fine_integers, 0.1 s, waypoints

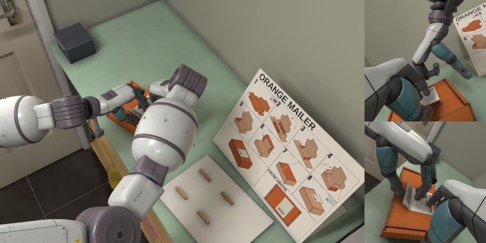R 786 -121 890, -2 -7 -100, 24 97 -7, 81, tips 21 -14 152, 22 120 155, 9 55 93. L 727 -62 901, 42 -15 -90, -91 -6 -41, 23, tips 21 -36 153, 30 -80 155, 6 -79 155. Base. Camera 259 -704 1932, 42 40 -81, 69 -73 0
78606,-12068,88976,-3816,-31056,1056,8128,2118,-1423,15165,2201,12037,15527,874,5452,9323,72702,-6248,90059,-20736,20104,-6091,2270,2121,-3643,15349,3019,-7958,15505,583,-7948,15477,0,0,0

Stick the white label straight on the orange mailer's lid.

78594,-12407,87978,-4106,-30943,1503,7760,2125,-1404,15158,2204,11426,15631,874,5454,9335,72399,-6307,89962,-20749,20089,-6065,2276,2135,-3579,15357,3015,-7950,15506,586,-7911,15476,2,-33,2
